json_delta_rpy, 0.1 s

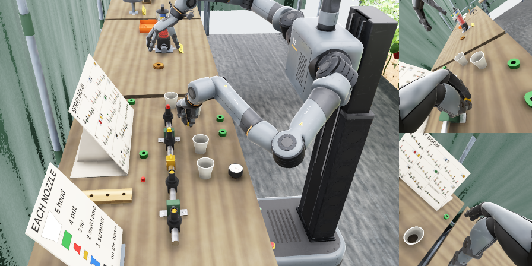R 615 -291 1087, 0 -2 -100, 99 10 0, 96, tips 17 -13 122, 29 106 123, 6 107 125, -18 107 121. L 529 37 914, 0 0 -100, -42 91 0, 3, tips 17 -37 123, 24 -56 124, 6 -57 125, -13 -41 57. Base. Camera 622 1250 1716, -9 -81 -57, -100 9 2

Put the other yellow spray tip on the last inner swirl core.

{"left": {"position": {"x": 3.5, "y": 15.3, "z": 15.0}, "rotation": {"roll": 0.0, "pitch": -0.1, "yaw": 0.3}, "grip": 0.00, "index": {"index_x": 0.0, "index_y": 0.9, "index_z": -0.9}, "ring": {"ring_x": -0.1, "ring_y": -1.4, "ring_z": -0.7}}}
